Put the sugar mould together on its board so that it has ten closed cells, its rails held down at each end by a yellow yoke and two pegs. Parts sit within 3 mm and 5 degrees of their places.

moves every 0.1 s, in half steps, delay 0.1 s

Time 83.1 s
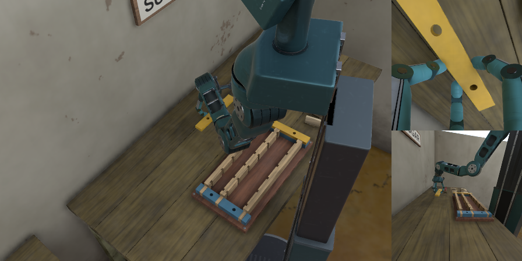C550 R493796517500600500482500402039t500475650i528516653m479512650e512741438

B481499534
R500498498 B477499541
R500498498500498500500 B474499547
B471499553
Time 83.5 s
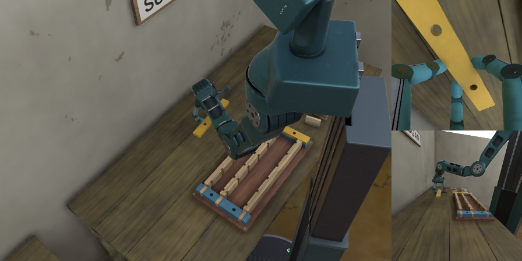C550 R488796509500600500492500400039t500475650i528516653m479512650e515741432

R500498500 B467498559
B464498565
B461497569
R502500498 B459497573
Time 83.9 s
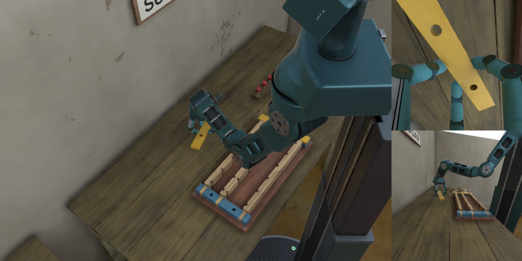C550 R483796494500600500511500401039t500475650i528516653m479512650e522741424

B457497576
B455497578
B454496582
B453496584
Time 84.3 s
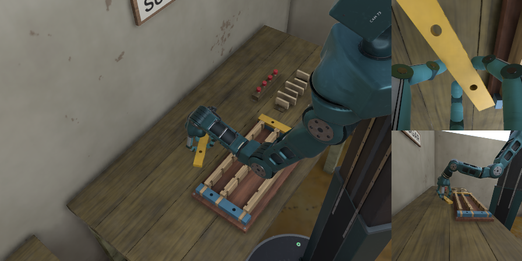C550 R480796473500600500534500406039t500475650i528516653m479512650e535741414

R500498500 B452496584
B452496583
B452496584
R500500502 B453496582
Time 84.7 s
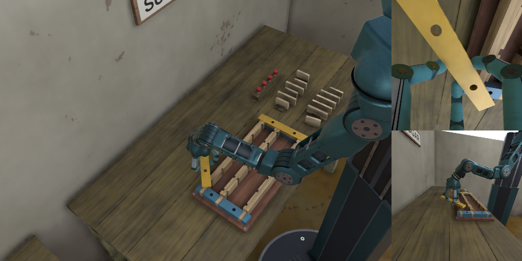C550 R483796450500600500556500417039t500475650i528516653m479512650e550741408

B454496581
B456496578
B457496575
B459497570
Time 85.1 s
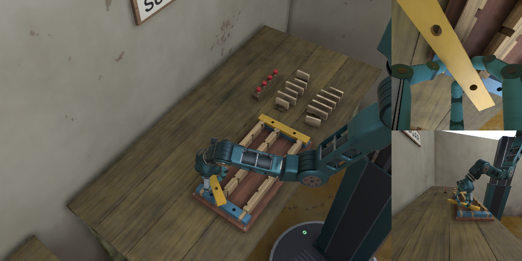C550 R490796430500600500575500434039t500475650i528516653m479512650e566741405

B462497566
R500500502 B465497562
B468497557
B471498549
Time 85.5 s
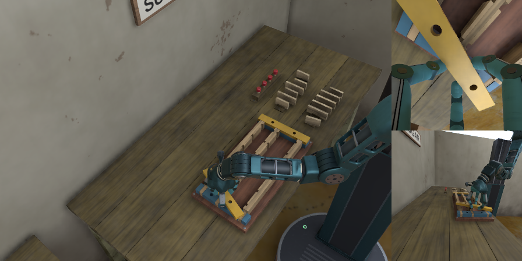C550 R500796416500600500587500450039t500475650i528516653m479512650e580741406

R498500500 B474498543
B478498538
B482498531
R500500500 B486499523
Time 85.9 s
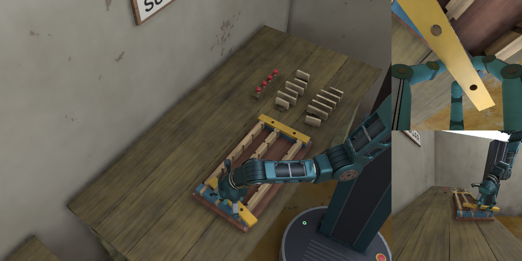C550 R508796408500600500592500462039t500475650i528516653m479512650e589741408

R498500500 B490499516
R498500502 B495499510
hold
hold
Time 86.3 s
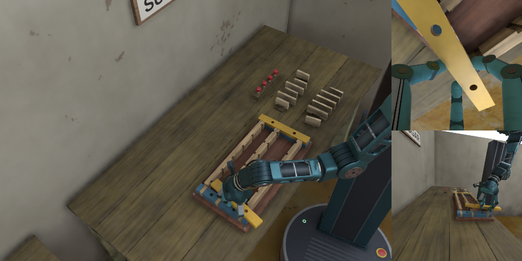C550 R511796406500600500594500465039t500475650i528516653m479512650e593741410

hold
hold
hold
hold
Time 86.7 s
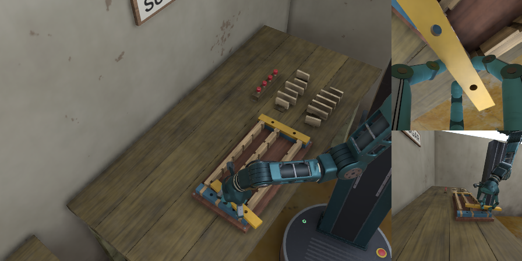C550 R511796406500600500594500465039t500475650i528516653m479512650e593741410

hold
R493498505500496500500 B500500500
R484498509502492498500
R470498519503486496500
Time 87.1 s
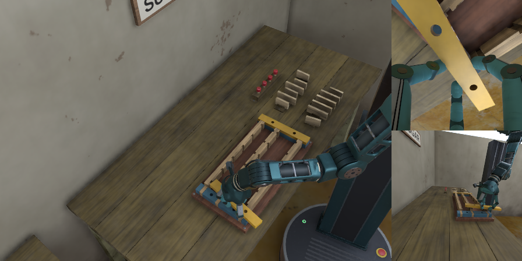C550 R510796406500600500595500467039t500475650i528516653m479512650e592741410

R462500525503480496500
R462504525503480496500
R469510521503484496500
R481512513502490498500
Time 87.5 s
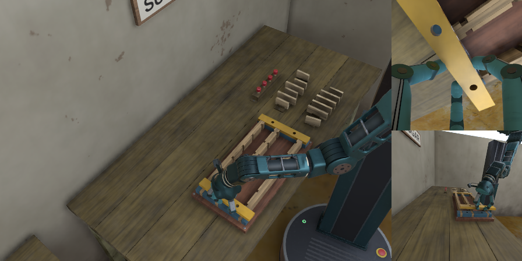C550 R503796411503600503598498480039t500475650i528516653m479512650e585737412

R490512508502494500500
hold
R500502500
hold
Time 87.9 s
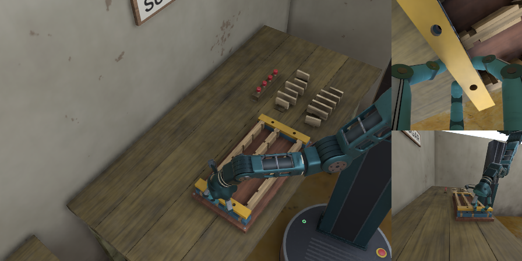C550 R500798413503600504599498484039t500475650i528516653m479512650e582735413

hold
R498504498
R498510498
R500512498
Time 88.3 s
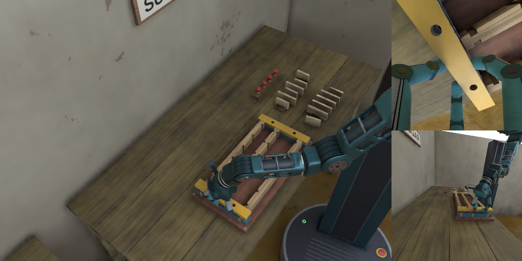C550 R500799412503600504599498484039t500475650i528516653m479512650e582735412

R500514498
R500514500
R502512502
R502510502
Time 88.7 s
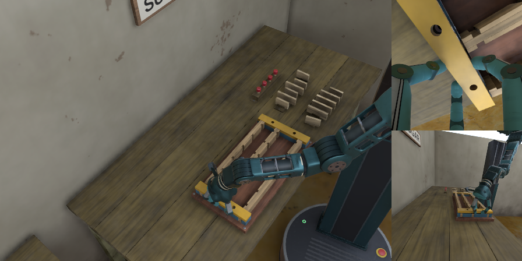C550 R500802412503600504599498484039t500475650i528516653m479512650e581734412

hold
R500502500
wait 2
Rt500503499i487493495m506497498
Rt500496501i494497498m498501500
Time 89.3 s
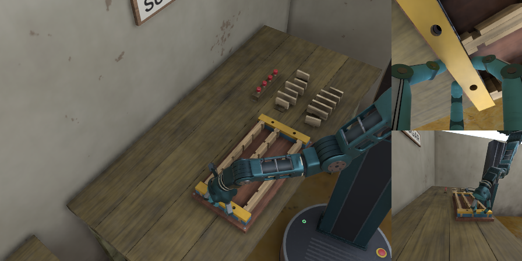C550 R500803412503600504599498484039t500475650i528516653m479512650e581734412

Rt500489502i502501500m491505502
Rt500487502i505503500m488507502
Rt500488502i506503500m488507502
R500498500t500495501m493504501
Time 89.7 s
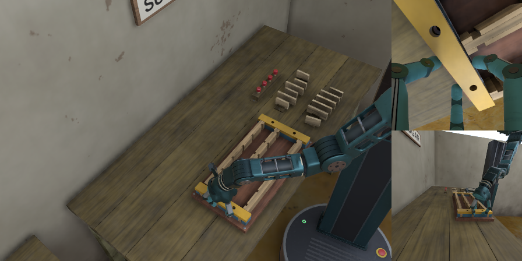C550 R500803412503600504599498484055t500464652i531518653m470517652e581734412

Rt500499500i502501500m498501500
hold
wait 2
R500494500
R500488500
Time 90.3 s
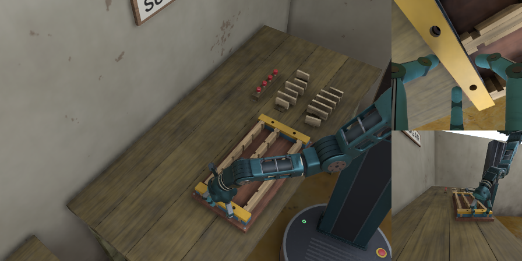C550 R500803412503600504599498484062t500461653i534520653m466520653e581734412

R502480500
R502472500
R500470500
R500478500
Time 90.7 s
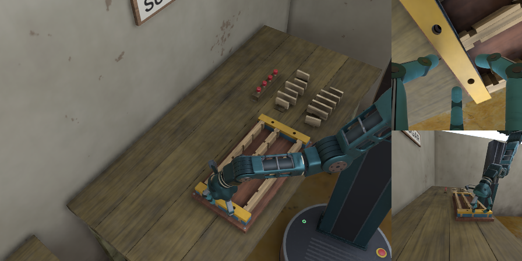C550 R501798413503600504599498484062t500461653i534520653m466520653e582735412

R500488498
R500496498
hold
hold
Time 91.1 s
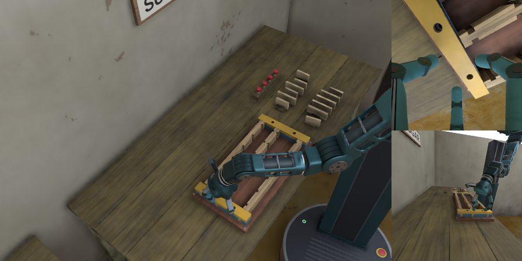C550 R501796412503600504599498484062t500461653i534520653m466520653e582735412

hold
B497500496
B487500485
B474501468
R502498509 B461502450
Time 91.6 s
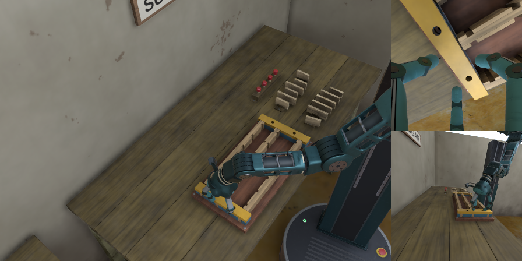C550 R501796415503600504598498483062t500461653i534520653m466520653e583735415

R505496515 B450503438
R506496513 B443504431
B440504427
R502498498500502500500 B440505428
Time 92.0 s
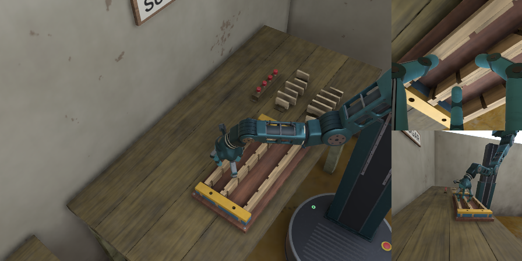C550 R511796456504600503594498467062t500461653i534520653m466520653e591735441

B443504432
B450504441
B460503454
B473502469
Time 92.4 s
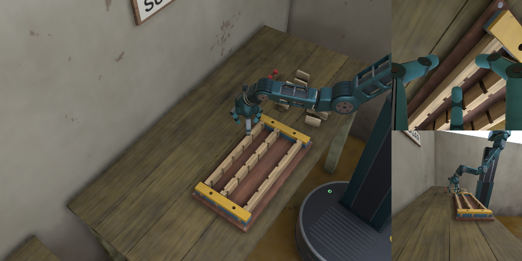C550 R532796502504600502585498448062t500461653i534520653m466520653e607735471

R495502493 B487501486
R494502489502498500500
hold
R495502495
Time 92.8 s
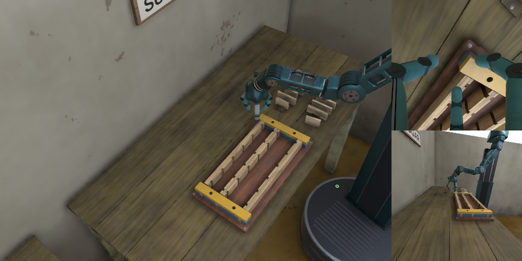C550 R540796515504600502582498443062t500461653i534520653m466520653e613735479

hold
hold
hold
hold
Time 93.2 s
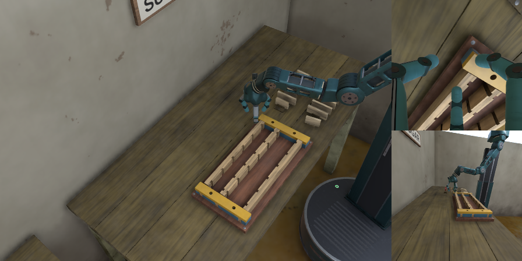C550 R539796514504600502582498443062t500461653i534520653m466520653e613735479

hold
R506500503500504500500t500502500i498499500m501499500 B500500500
R518498514500510500500t500507500i494496500m506497500
R537494530500518502500t500513500i489494500m511494500
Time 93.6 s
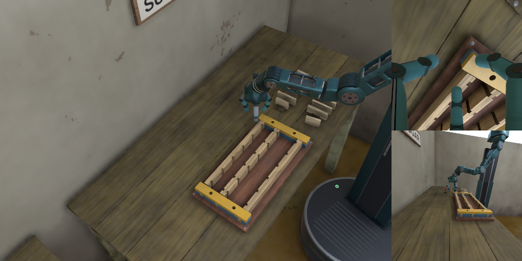C550 R539796514504600502582498442062t500461653i534520653m466520653e614735479

R551494541500526502500t500513500i489494500m511494500
R562496549500530502500t500502500i496497500m504497500
R565498551500534502500t500505498i493496498m506496498
R567498552500536502500t500503500i497498500m502499500
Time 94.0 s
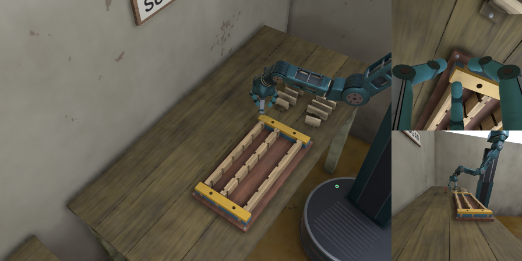C550 R549795522502600501571499429037t500474653i524514653m476514653e620739480

R567500552500536502500t500503499i497498499m503498499
R567506554500534502500t500505498i493496497m507496497
R563512551500532502500t500501500i499500500m501499500
R551520541500526502500t500502500i497498499m502499500
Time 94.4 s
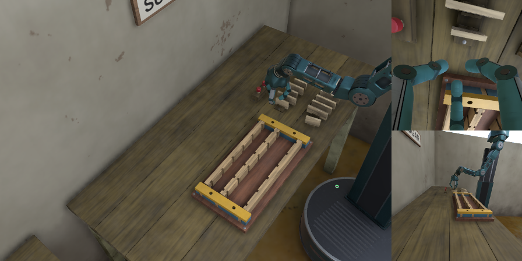C550 R563795534500600500550500413029t500477651i519511651m480511651e627741482

R537524530500520500500t500505499i494496498m506497498
R523524517502512500500t500499501i502501501m499501501
R511520508
R504512501500502500500
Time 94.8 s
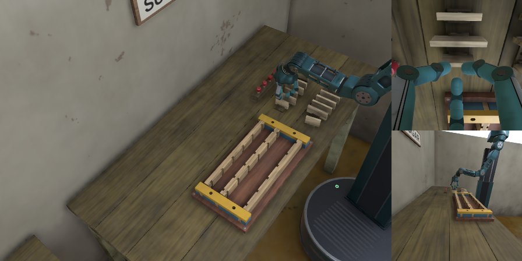C550 R572800541499600500536500407019t500481651i515508650m485509650e631742483

hold
hold
R500506500
R500512500
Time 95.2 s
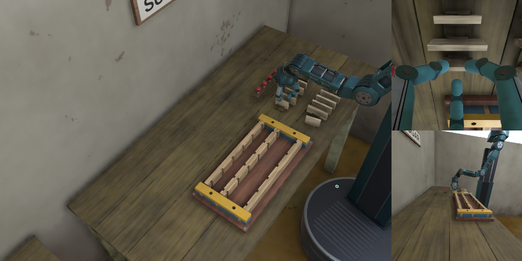C550 R573801541499600500535500406028t500478652i519511652m481511652e631743483

R500520500
R500524498
R500520498
R500512500500502500500
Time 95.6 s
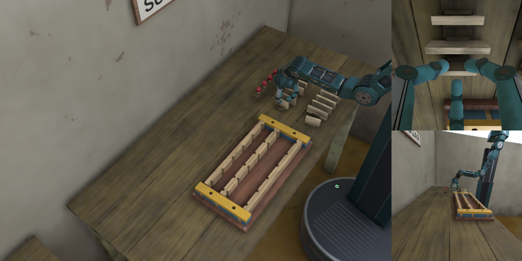C550 R573805541499600500535500406029t500478652i519511652m481511652e631742483

R500506500
hold
hold
Rt500503500i498499500m502499500
Rt500505500i496498500m504498500
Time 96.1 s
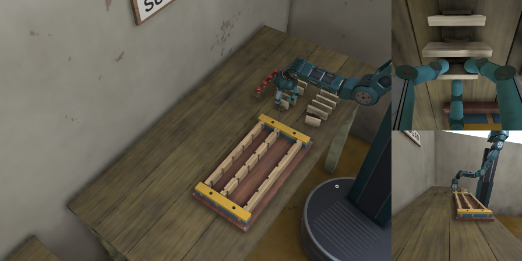C550 R572807541499600500534500406029t500478652i519511652m481511652e631742484

Rt500505500
Rt500505500i496498500m504498500
Rt500504500i496498500m504498500
Rt500502499i498499499m502499499
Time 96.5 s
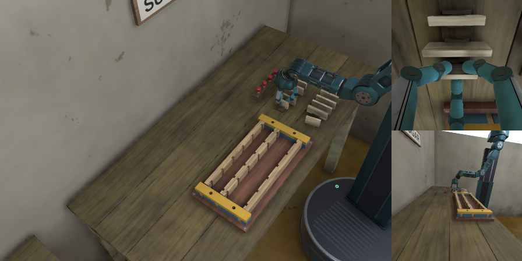C550 R573807541499600500534500406019t500483652i516509652m484509652e631742484

Rt500505498i494497497m506497497
Rt500507496i491495495m510494495
R500498500t500508497i491495496m510494495
R500486500m510494495
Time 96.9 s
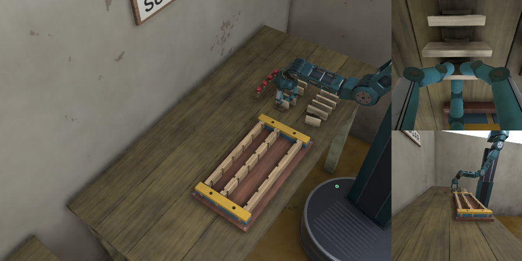C550 R573807541499600500534500406012t500487651i512507651m486508652e631742484

R500472500t500505498m511494494
R500452500i495497498
R500440498t500504498i495498498m510494495
R500448498i496498498
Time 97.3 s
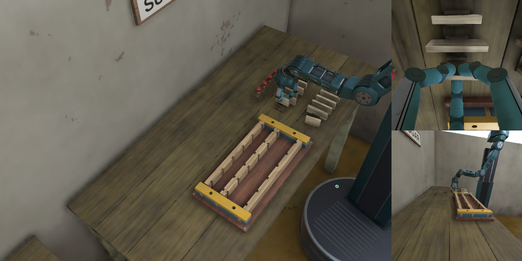C550 R572801541499600500534500406009t500489651i510506650m486508652e631743483

R500468500t500503498i496499498m509494495
R500484500i496499498
Ri496499498
Ri495499498m511493494
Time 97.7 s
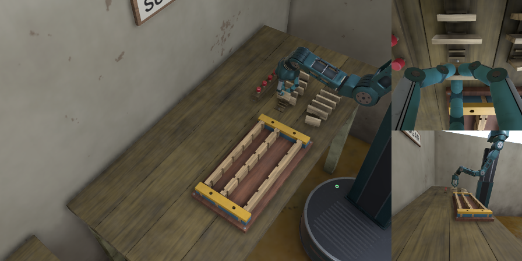C550 R573793541499600500534500406010t500489651i510506651m486508652e631742483

Ri495499497m512493493
Ri495499497
R497490493i495499497m511493494
R489480484i495499498m510493494
